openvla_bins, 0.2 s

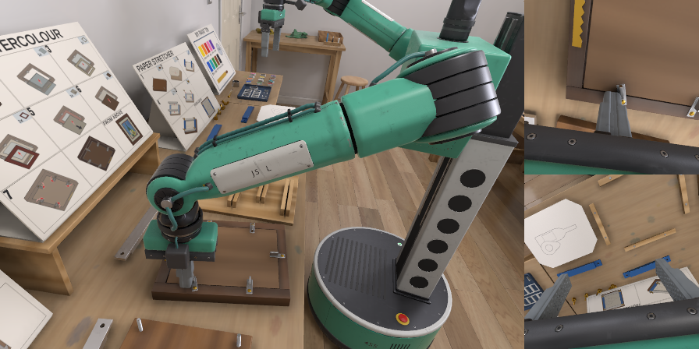R 28 -417 1042, -7 84 54, -33 49 -81, 110. L -138 190 565, -7 85 53, 100 5 4, 0. Base. Camera 1316, 7 -84 -54

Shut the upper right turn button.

128 128 128 128 128 128 255 132 127 129 128 128 128 0 128 128 128
